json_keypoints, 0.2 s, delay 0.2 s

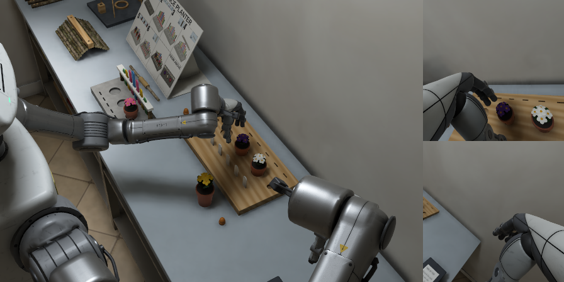R 496 -460 515, 0 0 -100, 100 0 0, 104, tips 9 -10 133, 25 112 135, 7 113 135, -11 113 131. L 747 108 168, 9 -17 -98, -88 -47 0, 63, tips 12 -11 134, 25 -91 135, 7 -91 135, -11 -43 71. Base. Camera -15 -723 1327, 43 53 -73, 79 -61 2
{"right": {"points": [496.3, -459.9, 634.6, 434.2, -459.7, 514.7, 557.9, -459.8, 514.4], "thumb": [8.8, -10.0, 133.1], "index": [24.9, 112.2, 134.9], "middle": [6.5, 112.7, 135.3], "ring": [-11.4, 113.1, 131.3]}, "left": {"points": [736.8, 129.2, 285.7, 710.3, 88.8, 168.2, 784.0, 127.8, 167.8], "thumb": [12.1, -11.1, 133.6], "index": [25.3, -90.7, 135.5], "middle": [7.1, -90.6, 134.9], "ring": [-10.7, -43.5, 71.0]}, "base": [0.0, 0.0, 0.000]}

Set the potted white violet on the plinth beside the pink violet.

{"right": {"points": [496.1, -459.6, 634.7, 434.1, -459.4, 514.7, 557.8, -459.5, 514.6]}, "left": {"points": [771.2, 51.5, 265.3, 742.2, 12.7, 147.8, 819.1, 45.2, 147.8], "thumb": [12.3, -11.1, 133.7], "index": [25.3, -90.8, 135.5], "middle": [7.1, -90.7, 135.0], "ring": [-10.7, -43.5, 71.1]}, "base": [0.1, 0.0, 0.000]}
